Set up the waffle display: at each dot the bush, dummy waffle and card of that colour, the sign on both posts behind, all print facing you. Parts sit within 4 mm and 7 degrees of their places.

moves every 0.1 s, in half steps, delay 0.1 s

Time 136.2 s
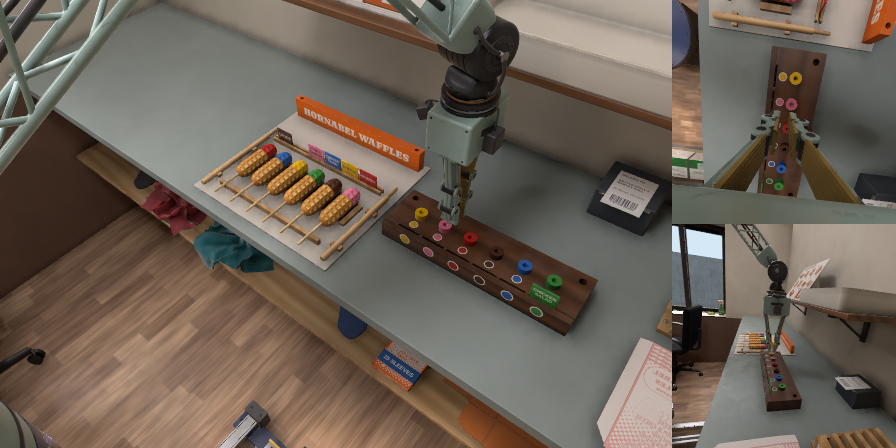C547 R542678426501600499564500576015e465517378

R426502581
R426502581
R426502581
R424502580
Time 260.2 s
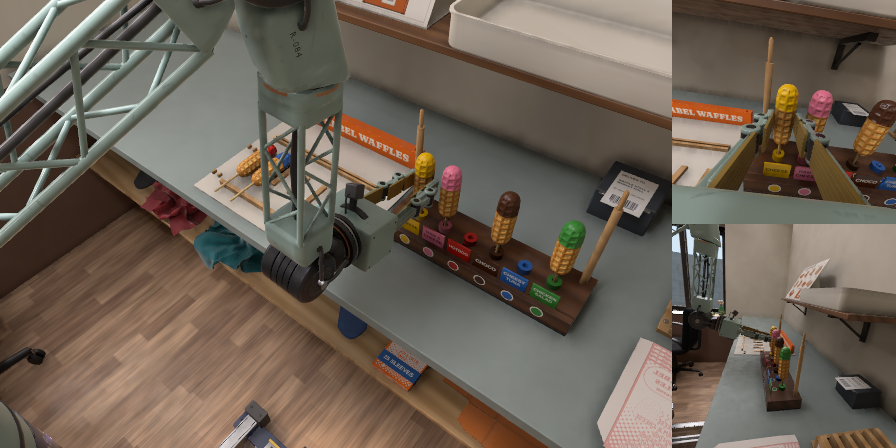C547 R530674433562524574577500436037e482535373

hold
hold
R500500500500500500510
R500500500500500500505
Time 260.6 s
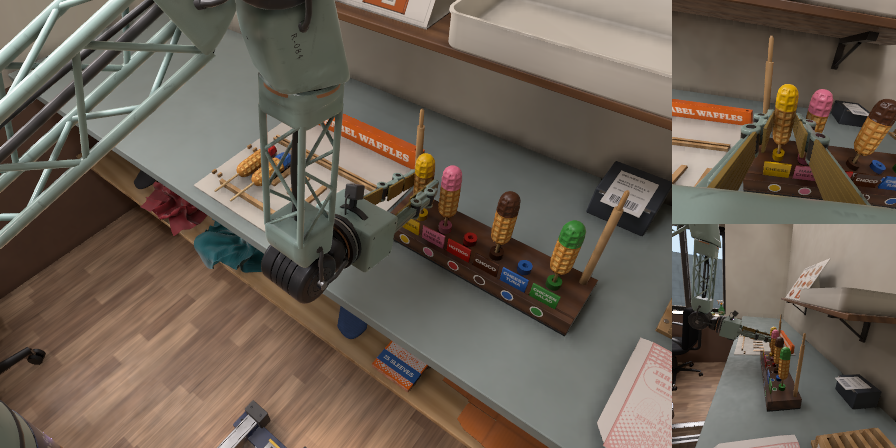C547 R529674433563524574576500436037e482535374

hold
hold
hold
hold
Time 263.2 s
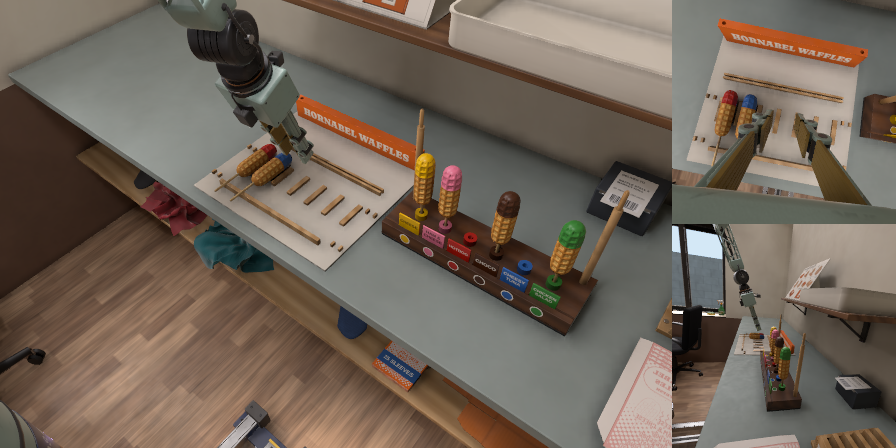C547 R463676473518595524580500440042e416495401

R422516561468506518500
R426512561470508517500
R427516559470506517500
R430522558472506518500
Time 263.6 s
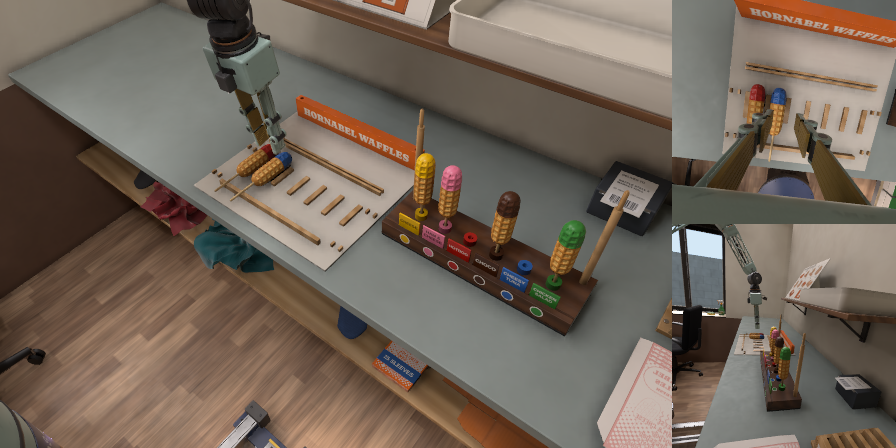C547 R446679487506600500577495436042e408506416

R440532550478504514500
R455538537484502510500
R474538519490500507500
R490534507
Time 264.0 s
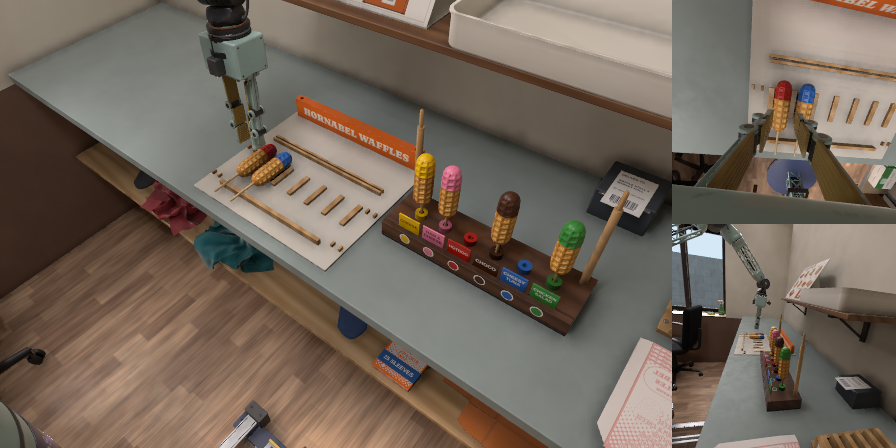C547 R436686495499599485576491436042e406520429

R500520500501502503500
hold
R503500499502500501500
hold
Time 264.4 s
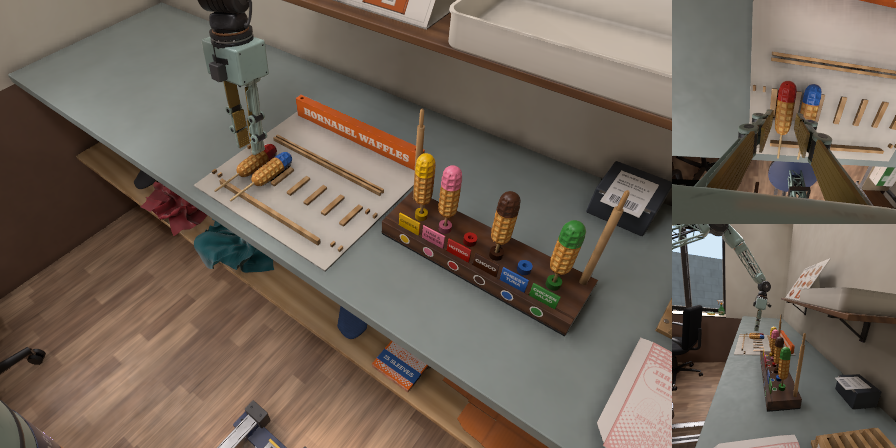C547 R436688495498599485576492435042e407522430

hold
hold
R501514498
R502526496
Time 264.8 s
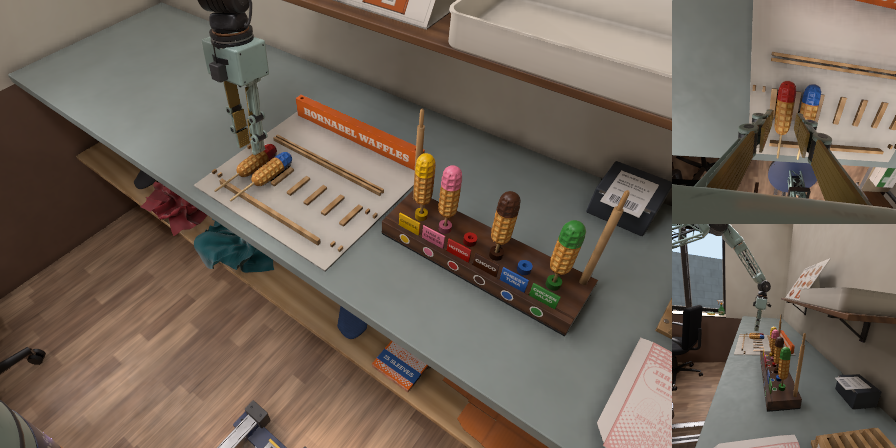C547 R437689495498599486576492435042e407522430

R502532496
R503528499
R502526501
R500526500
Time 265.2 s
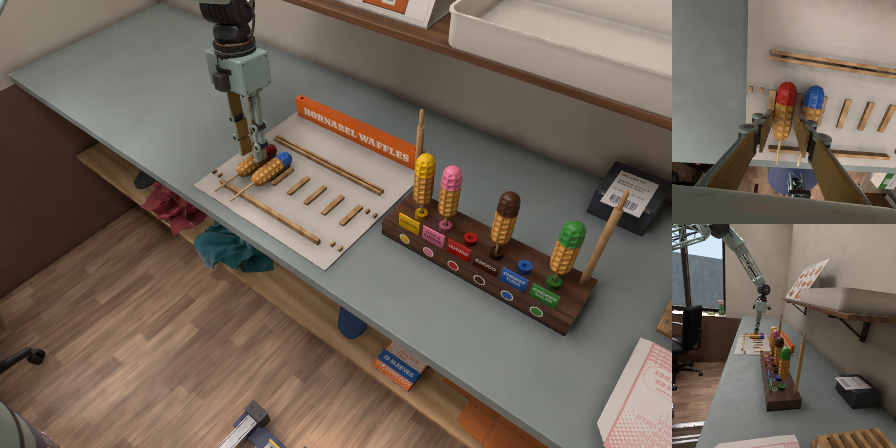C547 R437696495498599485576492435042e408526432

R501518498
R501512498
R500508500
R500506500
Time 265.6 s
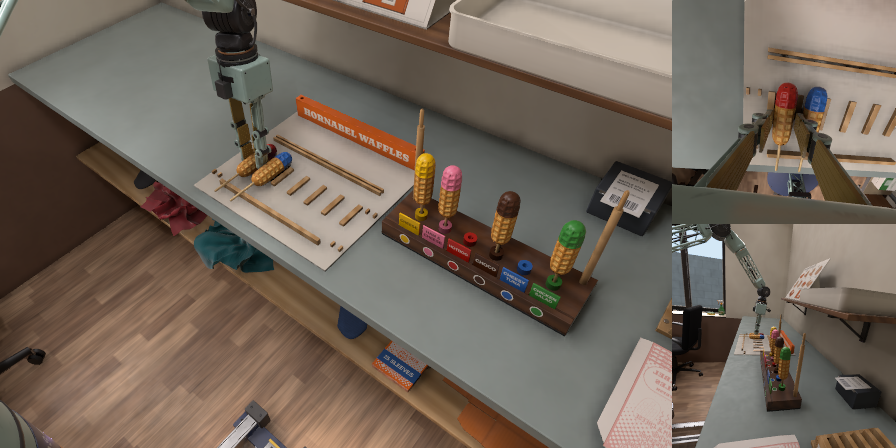C547 R437699495498599485576492435042e409528433

hold
hold
R500500500500500500491
hold
hold
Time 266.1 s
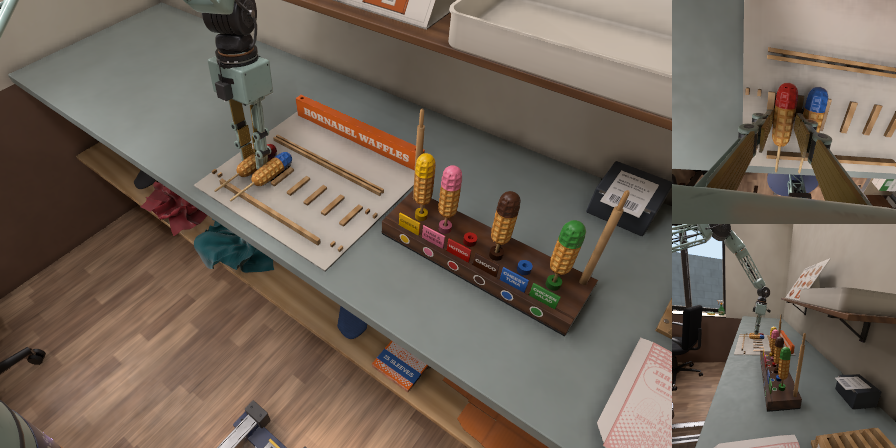C547 R437699494498599485576492435042e409528433

hold
hold
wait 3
R499480502
R499462502
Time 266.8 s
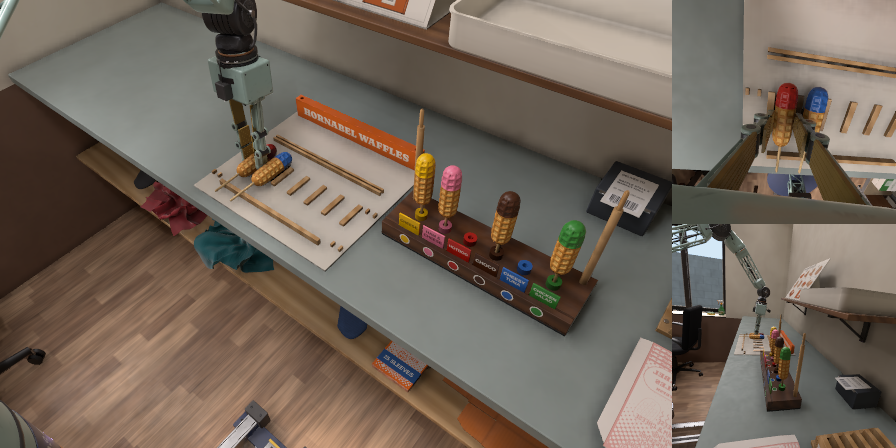C547 R437699494498599485576492435037e409528433

R504448495503500499500
R517450486503500497500
R544454465509502495500
R569460446514502493500
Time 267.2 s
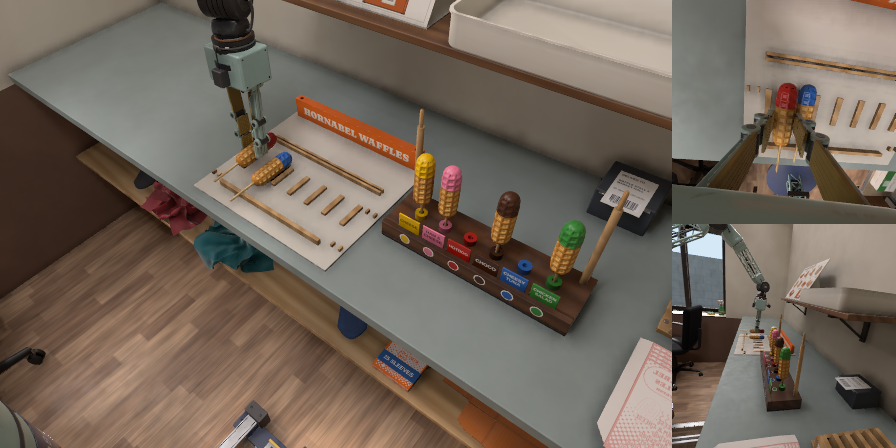C547 R441687491501599489576492435037e409517426

R583466434520498489500
R583466433524496487500
R583468433525494483500
R583470433526494481500
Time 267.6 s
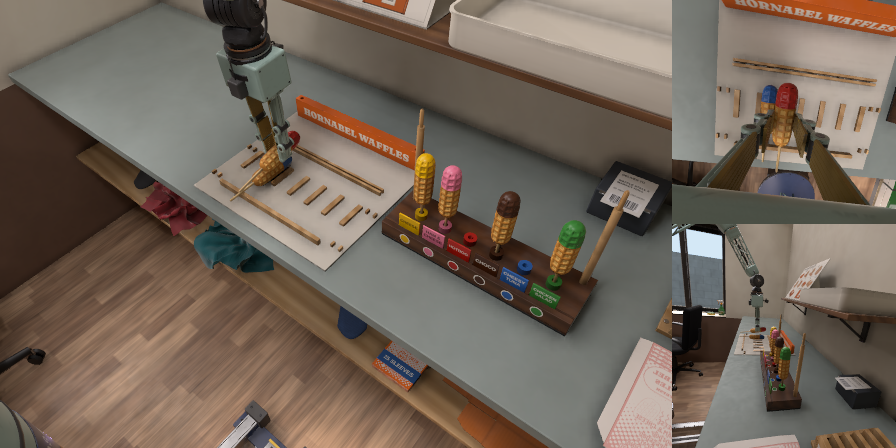C547 R459681477510599508577498436037e416502409

R583472433526496481500
R585470433526496481500
R584468435528496482500
R584464435529498480500
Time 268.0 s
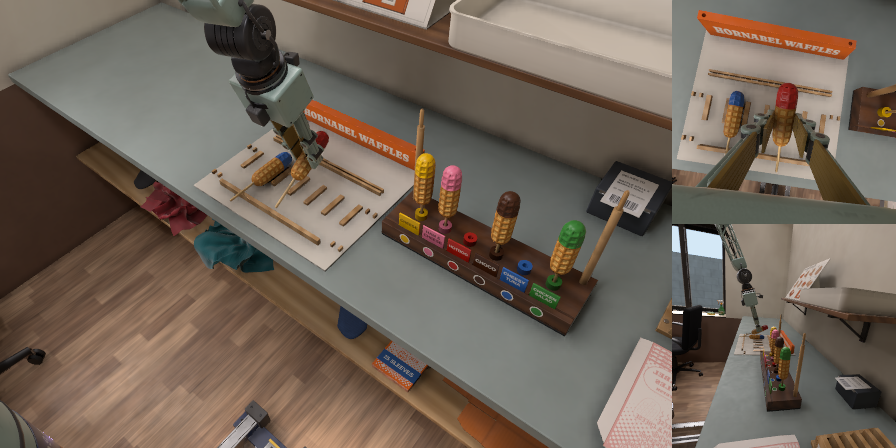C547 R477674462523593529579500438037e424492392

R583462433528498482500
R590460429526500481500
R583468430526500481500
R582472427527502479500
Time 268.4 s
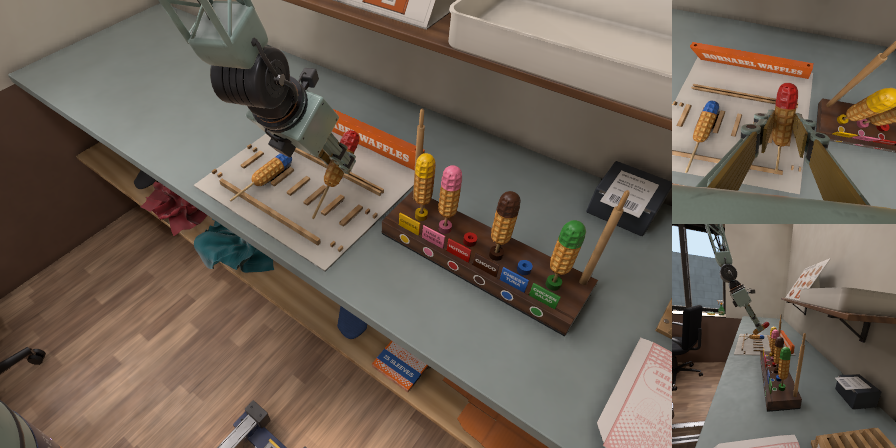C547 R494666447534581548580502440037e434488377

R581476425529504480500
R582478427529506480500
R583480428529506480500
R583482428530506478500
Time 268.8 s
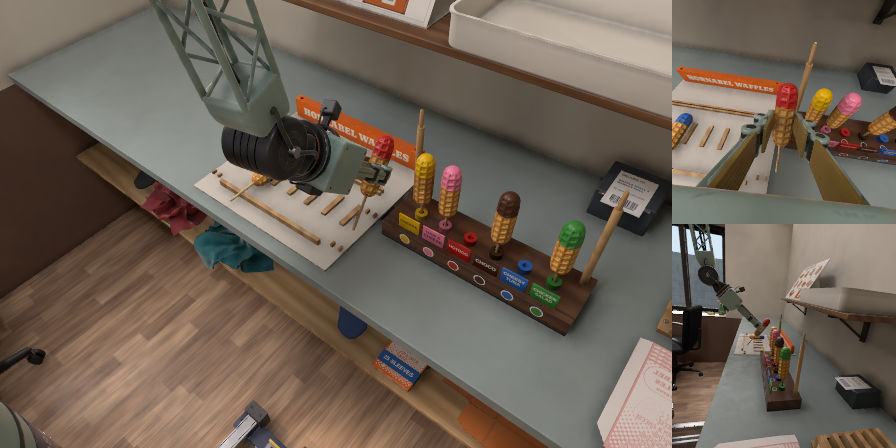C547 R511661431546564562579503438037e450492364

R586482432530506477500
R587482434530508477500
R588484441531508475500
R590486451532506473500
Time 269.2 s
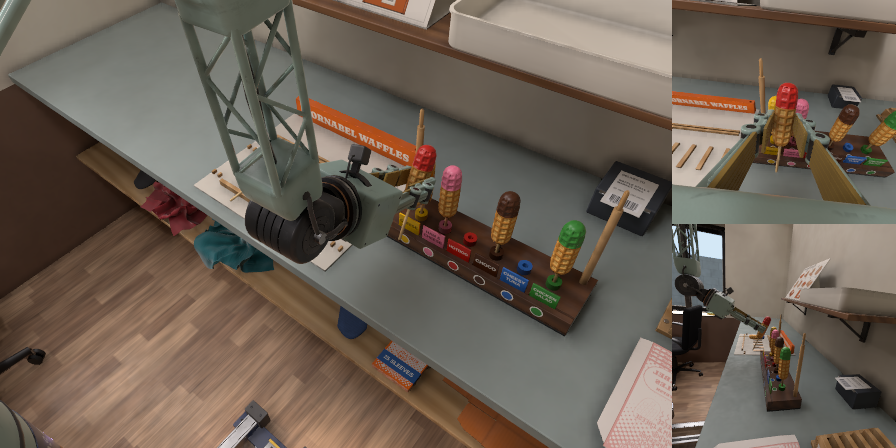C547 R529656416557542570576504436037e469504351

R597492470530504472500
R598498488526502472500
R578512512520500476500
R552522526515500482500
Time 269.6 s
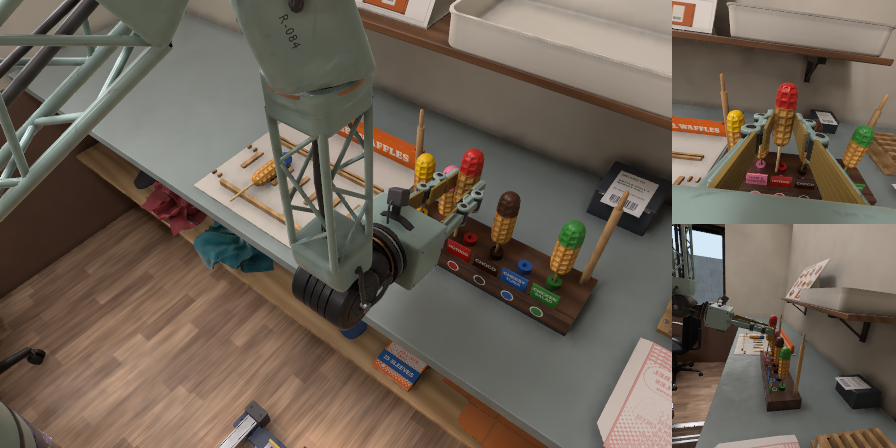C547 R549655412563518576577501436037e486522345

R525530522
R508534510
R498524504
hold
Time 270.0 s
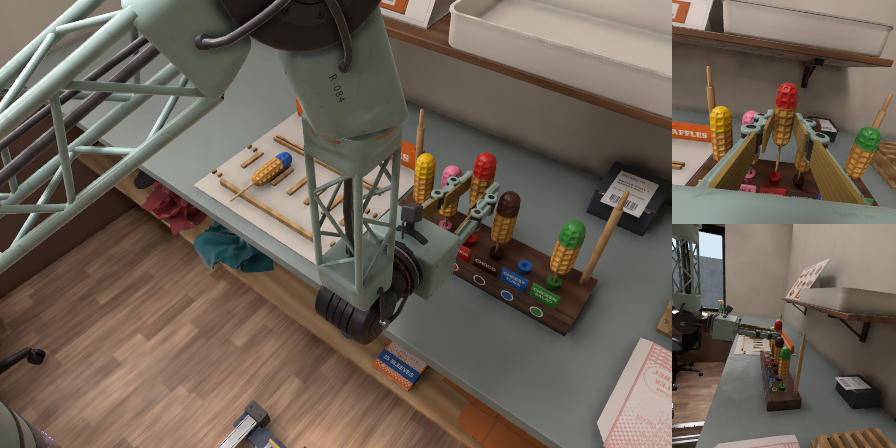C547 R552661414564512576576500435037e491532348

hold
hold
R501508503
R501512503
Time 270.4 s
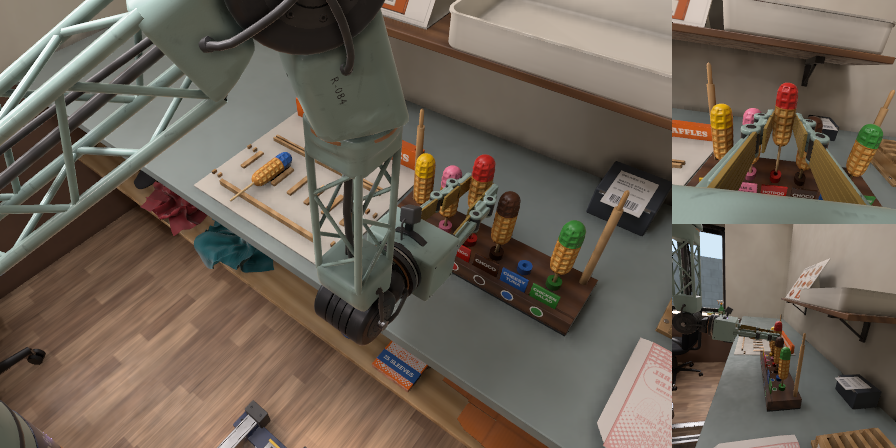C547 R552661415564513576576500435037e491532349

R502512501503500499500
R500510500
R500510500
R500508500
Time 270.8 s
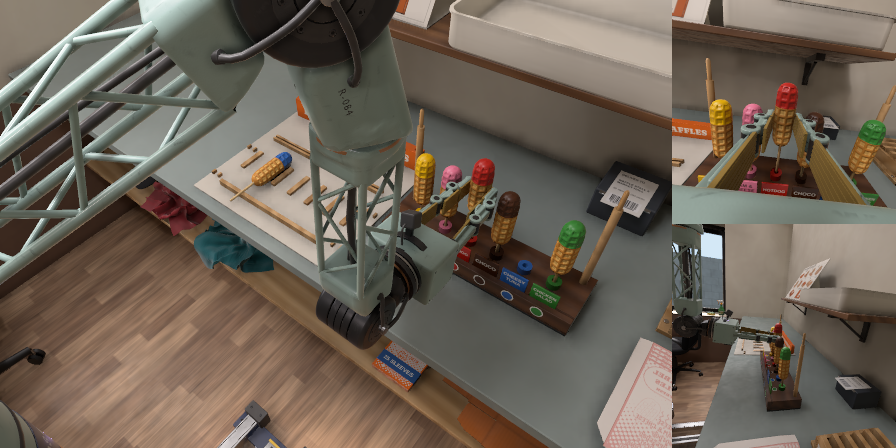C547 R552664415564512576576500435037e493536349

R500504500
hold
hold
R500510500
R500522500
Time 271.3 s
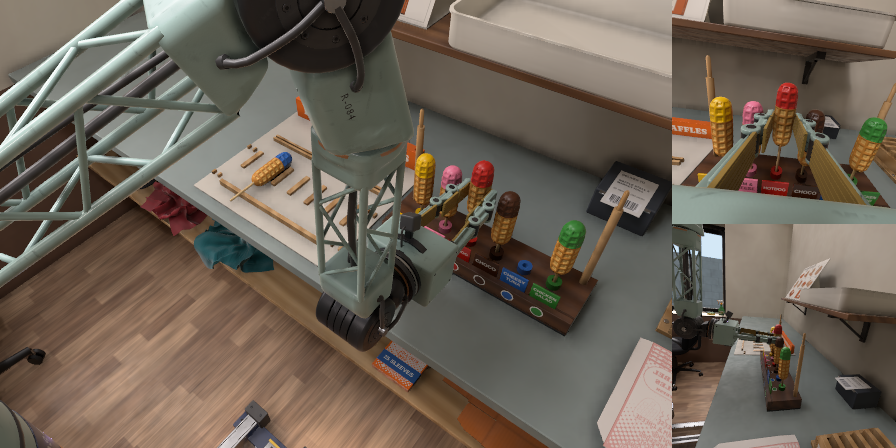C547 R552665415564512576576500435037e493537349

R502530501
R500532500
R500530500
R500526500
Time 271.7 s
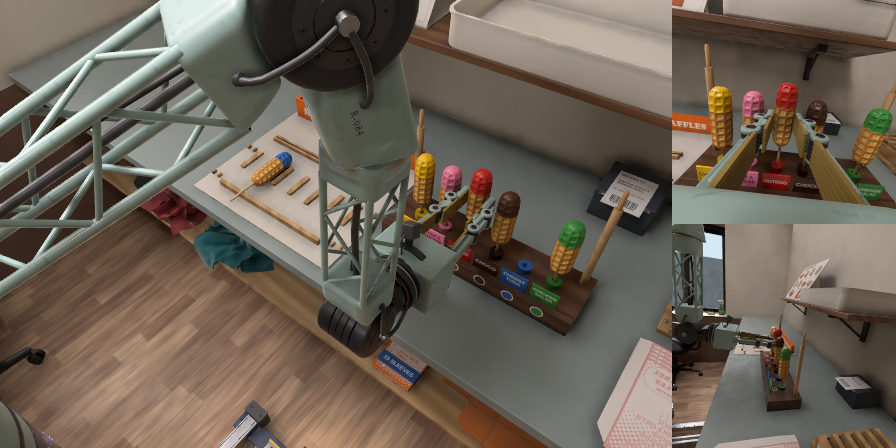C547 R552671415564512576576500435037e496544350

R500518500
R500512500
R500504500
hold
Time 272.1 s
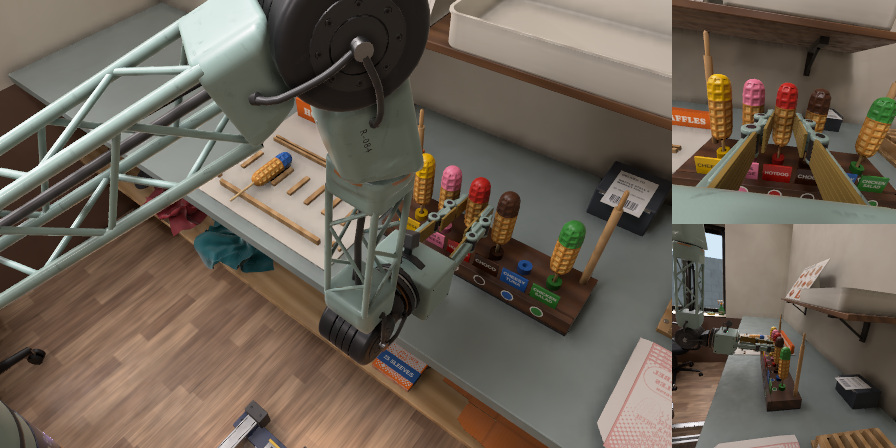C547 R552675415564512576576500435037e498546351

R500500500
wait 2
R500500500500500500510
R500500500500500500505
hold
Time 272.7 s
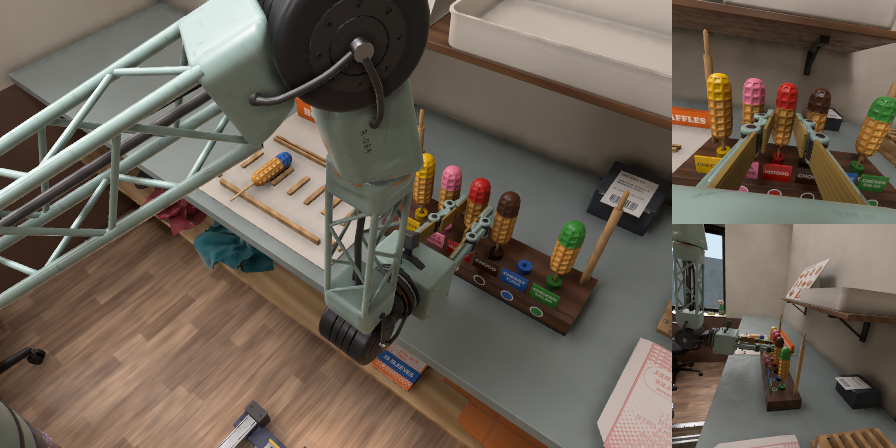C547 R552675415564512576576500435038e497546351

hold
hold
hold
R485494484
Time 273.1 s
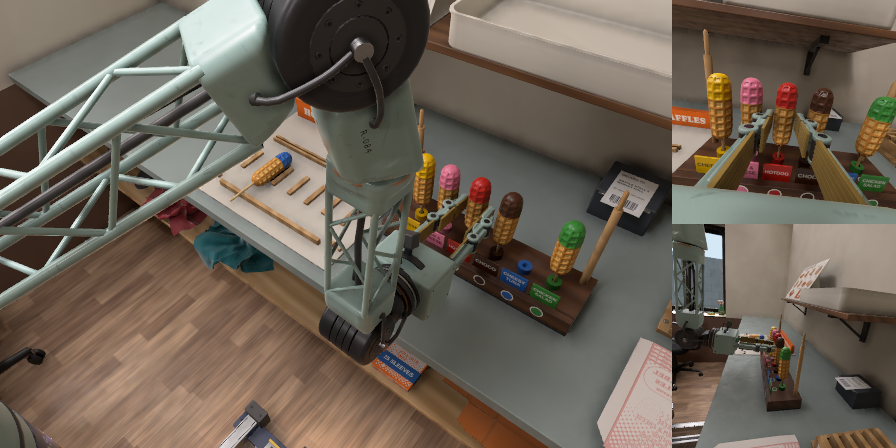C547 R552675415564512576576500435042e497546351

R471486467499500502503
R456482462496500505500
R444486472491500509500
R431494502484496517500
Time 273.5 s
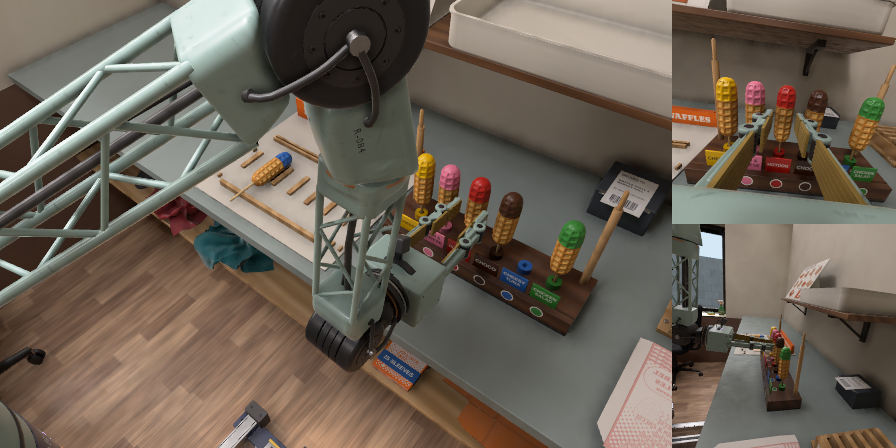C547 R545672409564515575576501435045e495540347

R423500533475494521500
R424504551468494523500
R429506555466494522500
R430508556465492524500
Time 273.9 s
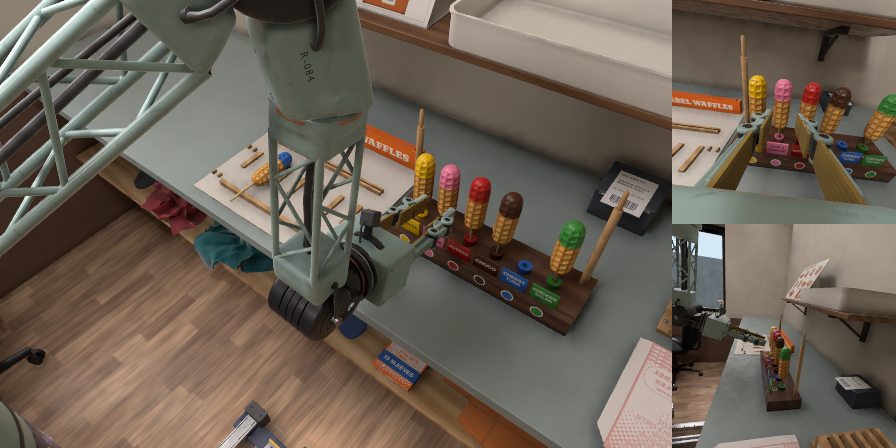C547 R529672416558537573578500437045e480520357

R430508558463494523500
R430506558463494523500
R426506561463496523500
R425508563463496523500
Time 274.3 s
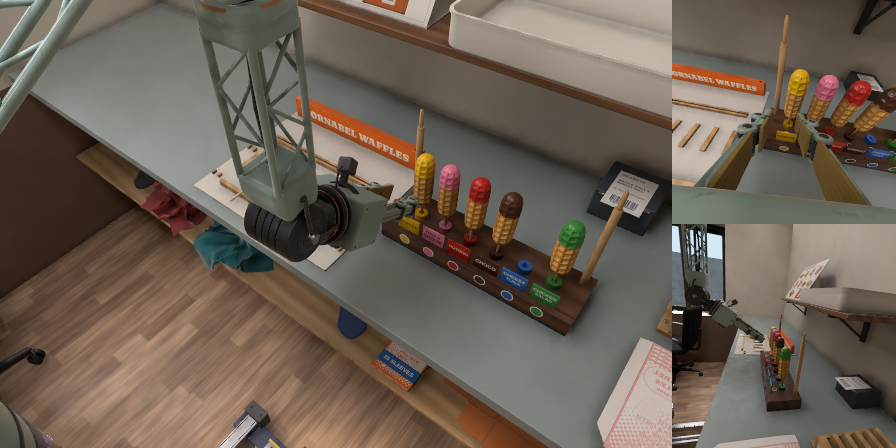C547 R516674427549558565580498441045e465507366

R422508565463498523500
R424508564464498521500
R421508567464500521500
R421508567465502524500
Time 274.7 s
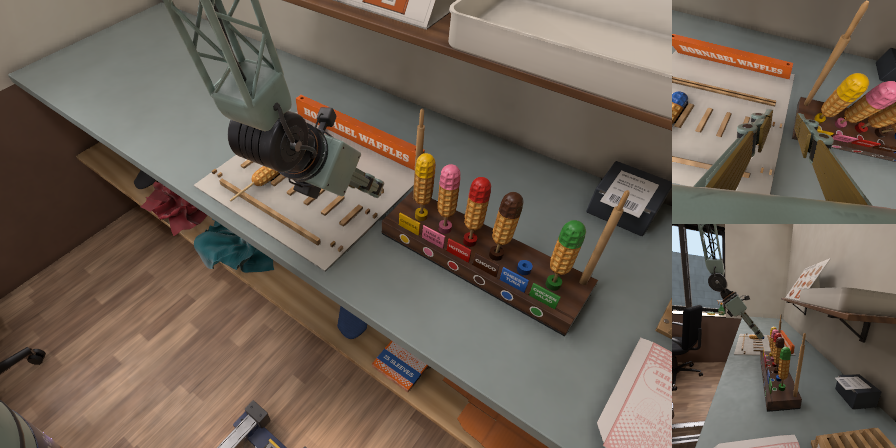C547 R498676443536581546582496443045e439494381

R419508566465502524500
R423508564467504524500
R420512565470506523500
R418514564470506523500
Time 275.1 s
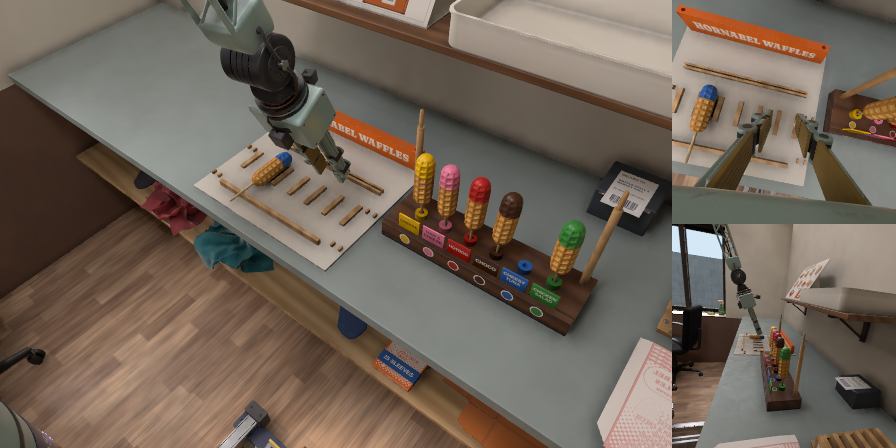C547 R482677457521595524581497441045e426495394

R421512563471506524500
R426508561472506527500
R426510561472506527500
R427514563474506528500
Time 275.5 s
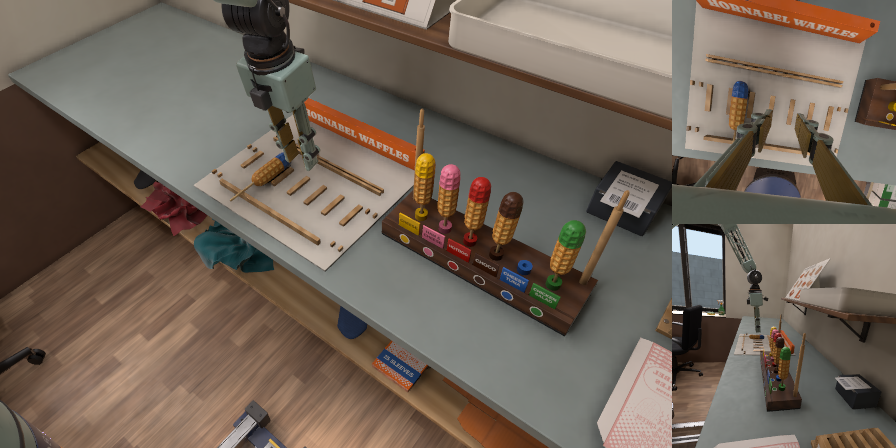C547 R465679471505600501578497438045e421505409

R428520562477506527500
R438530553481504522500
R450536543485502518500
R471538524492500512500
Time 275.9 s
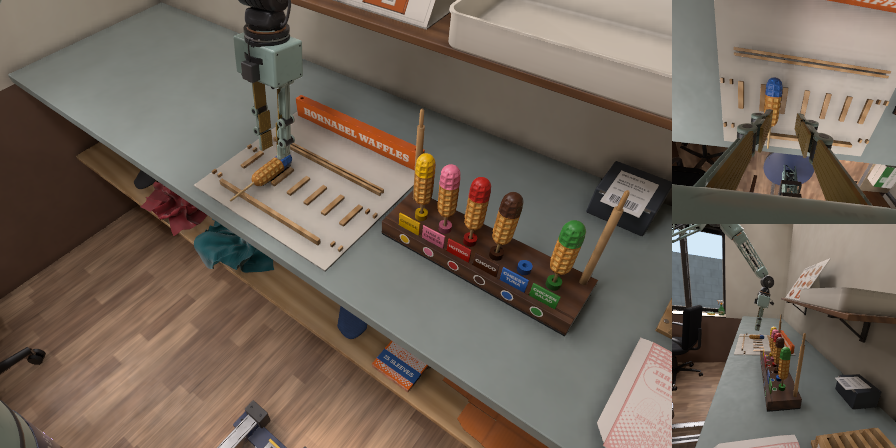C547 R451683484489598484576498435045e419521423

R490534508499500508500
R500520500
R503508499
hold
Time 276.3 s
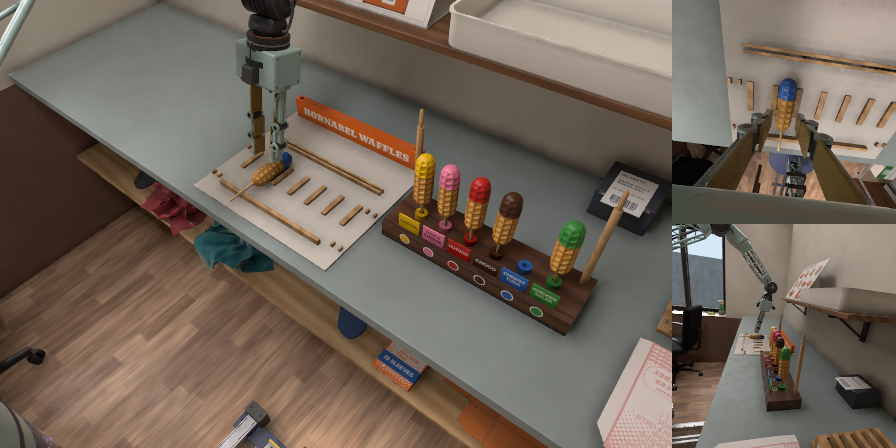C547 R448688487484597481576500435045e421526426

R501502498
R501502498500500500500
hold
R500506500
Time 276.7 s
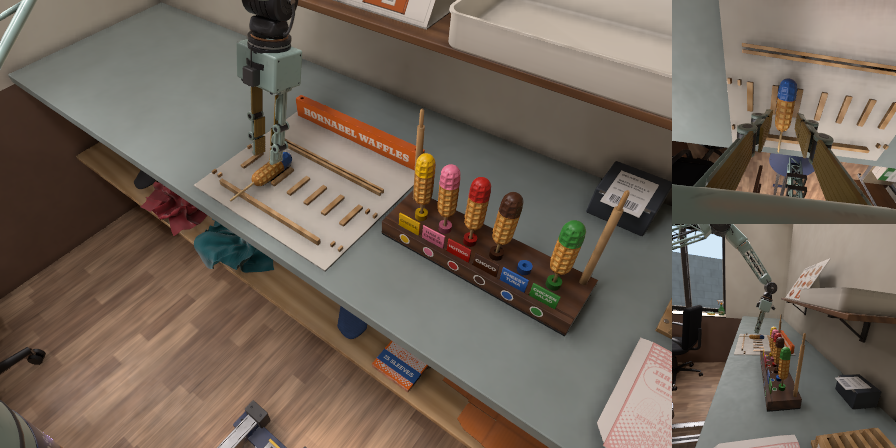C547 R448688486484597481576500435045e421526426

R500518500
R500530500
R502532501
R502528501
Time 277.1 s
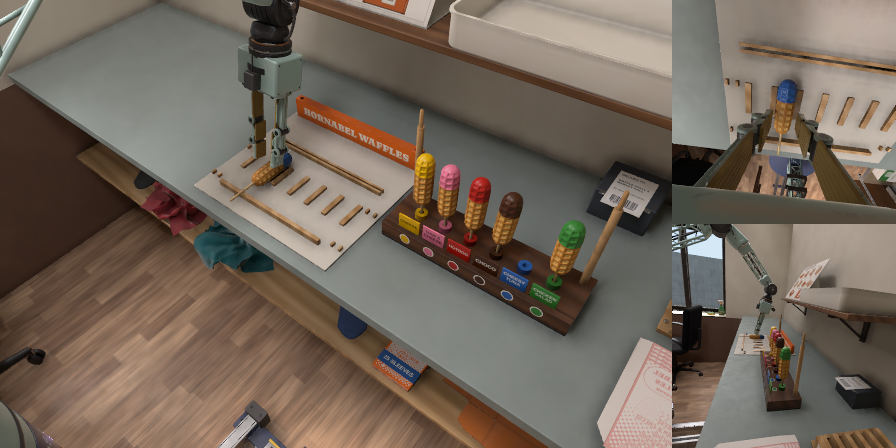C547 R448693486484597481576500435045e422529427

R500524500
R498522499
R500516500
R500510500
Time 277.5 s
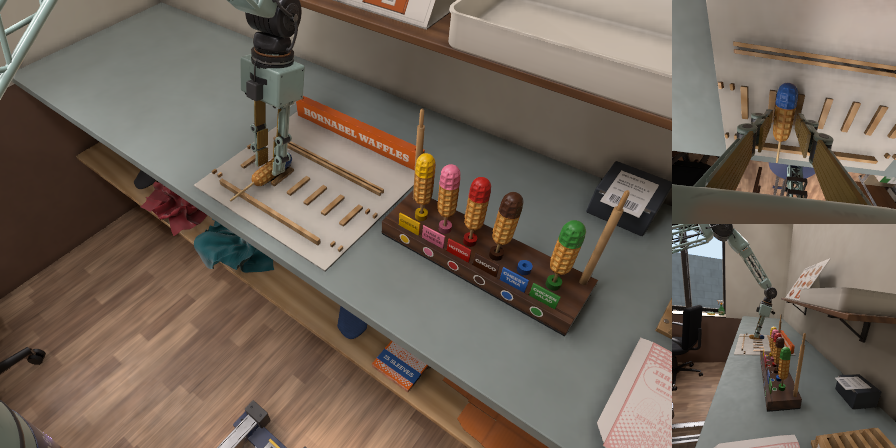C547 R448698486484597481576500435045e423532429

R500506500
hold
hold
R500500500500500500488
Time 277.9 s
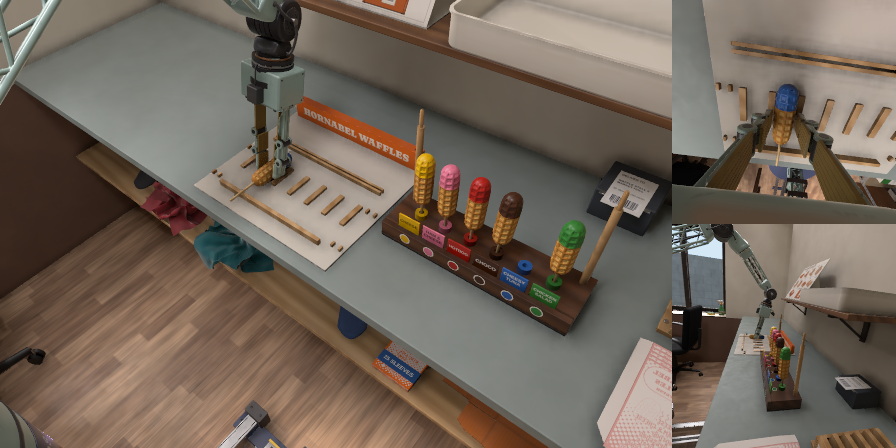C547 R448699486484597481576500435045e423532429

hold
hold
hold
hold
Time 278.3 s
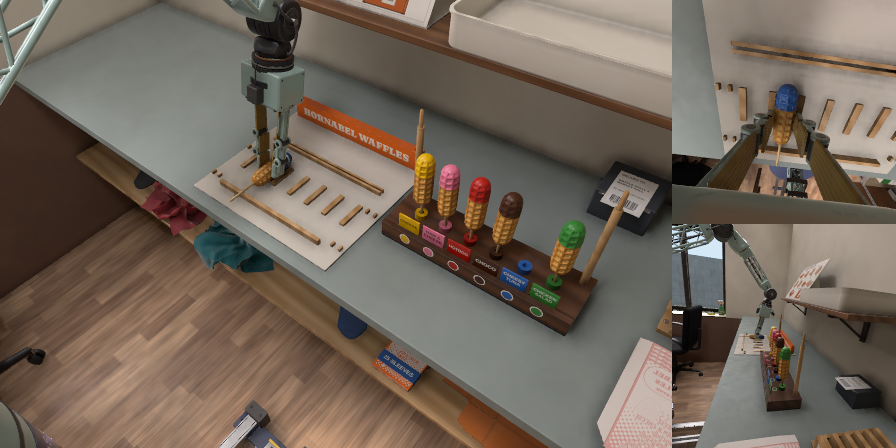C547 R448699486484597481576500435037e423533429

hold
R500482500
R502464501
R506448496501502498500
R513446486
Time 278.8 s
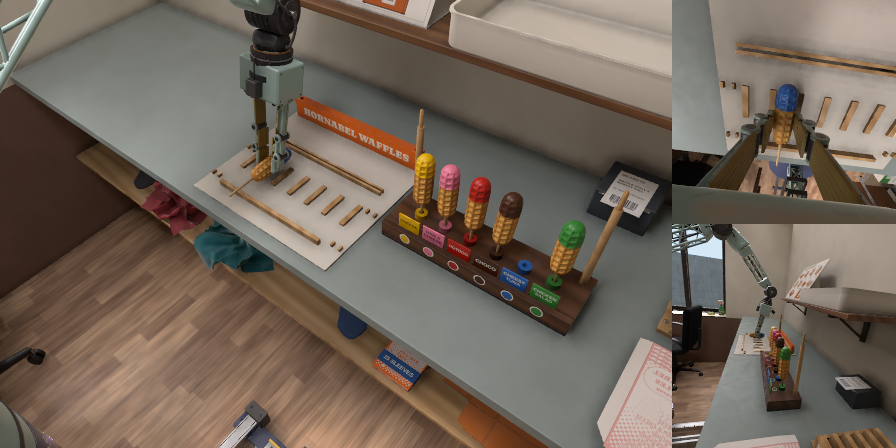C547 R449693486485597482576500435037e422528427

R535448466502504496500
R559454443505506494500
R573460432511504490500
R574462430514502484500
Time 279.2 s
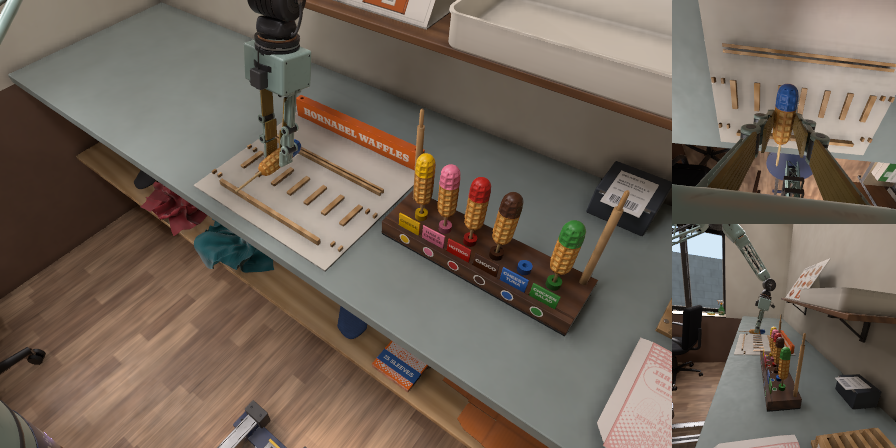C547 R460683475489599488574500433037e425515415

R573464432517498477500
R575466431519496473500
R575466431519496473500
R575466433521496474500
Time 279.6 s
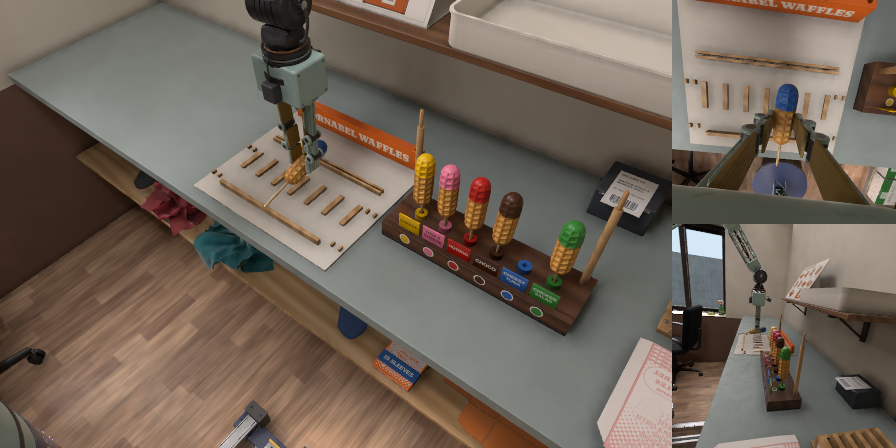C547 R475675460505600503575498434037e427499398

R575464433521496474500
R576460436522496475500
R577460438522496477500
R577462436523498478500
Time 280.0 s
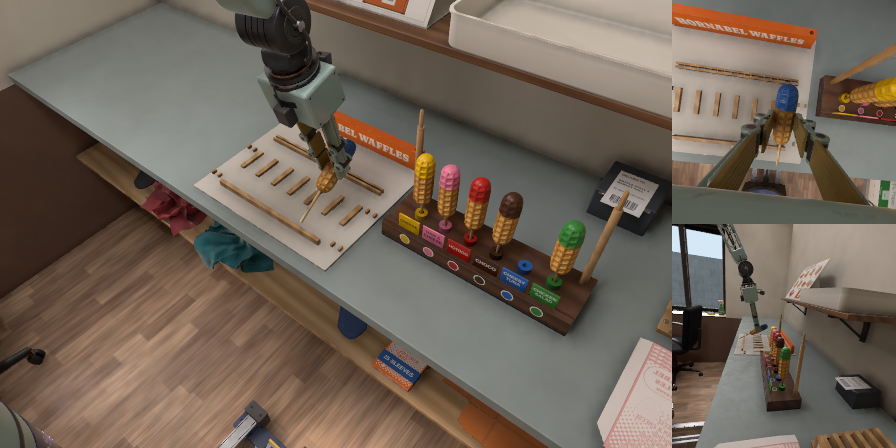C547 R492667446522595520576496435037e429488382

R577464436523500478500
R578466435525500479500
R583468433524500480500
R585474429524502482500
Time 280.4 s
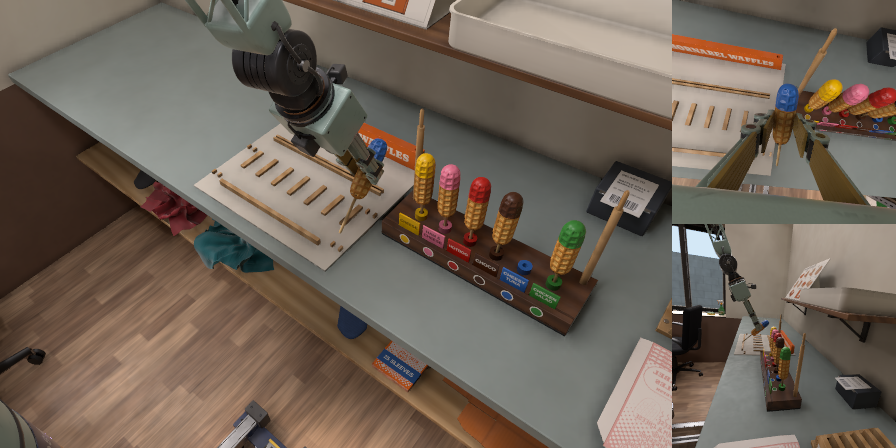C547 R506661434535587536576496435037e433484370

R583482430524502480500
R582486427524502480500
R579490428526504481500
R580492431528504482500
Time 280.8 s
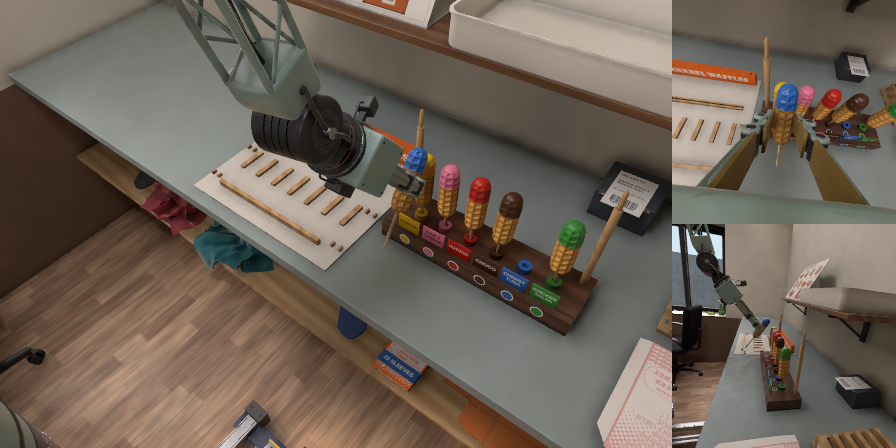C547 R525657416547572552575498434037e448486353

R583494430528504482500
R584496431529504480500
R586496436530504478500
R591496440530504478500
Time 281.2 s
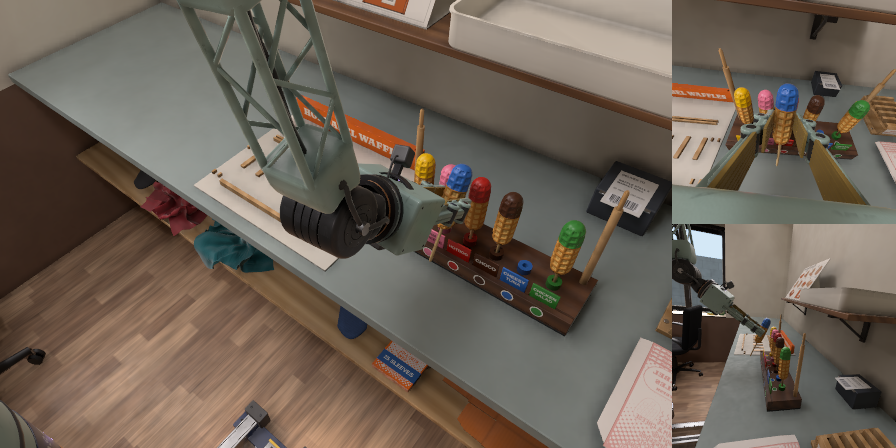C547 R542655401557553563573502432037e466496339

R595498451530502478500
R601496462526502477500
R601496485522502477500
R596498506514500480500
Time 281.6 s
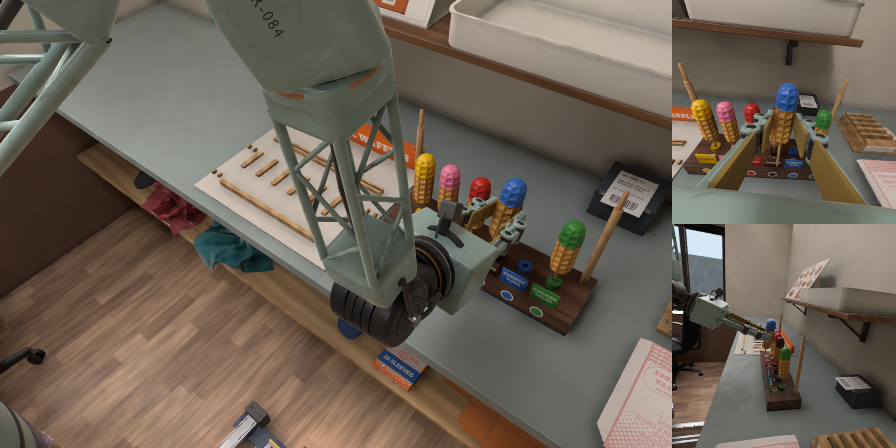C547 R563654393563532571574503433037e483512328

R572508520507500484500
R544520520
R518528513
R507530508
